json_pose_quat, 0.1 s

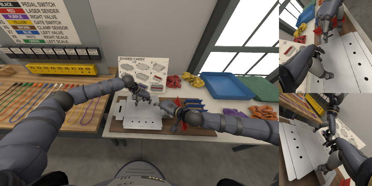R 460 -115 867, 32 22 -92, 68 62 39, 52, tips 14 1 125, 15 94 125, 6 44 74, -10 40 66, -22 39 60. L 517 -10 856, -8 7 -99, -27 96 9, 56, tips 15 2 124, 15 -95 125, 6 -44 74, -10 -40 66, -21 -39 59. Base. Camera 130 3 1392, 67 2 -74, 3 -100 0
{"right": {"position": [0.460, -0.115, 0.867], "rotation": [0.101, 0.399, 0.895, 0.170], "gripper": 0.052, "thumb": [0.014, 0.001, 0.125], "index": [0.015, 0.094, 0.125], "middle": [0.006, 0.044, 0.074], "ring": [-0.010, 0.040, 0.066], "little": [-0.022, 0.039, 0.060]}, "left": {"position": [0.517, -0.010, 0.856], "rotation": [0.035, 0.138, -0.989, -0.042], "gripper": 0.056, "thumb": [0.015, 0.002, 0.124], "index": [0.015, -0.095, 0.125], "middle": [0.006, -0.044, 0.074], "ring": [-0.010, -0.040, 0.066], "little": [-0.021, -0.039, 0.059]}, "base": [0.000, 0.000, 0.000]}

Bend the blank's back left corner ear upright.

{"right": {"position": [0.466, -0.092, 0.866], "rotation": [0.086, 0.342, 0.925, 0.146], "gripper": 0.053, "thumb": [0.015, 0.001, 0.125], "middle": [0.006, 0.043, 0.074]}, "left": {"position": [0.525, 0.014, 0.855], "rotation": [0.052, 0.215, -0.973, -0.067], "thumb": [0.015, 0.001, 0.124]}}
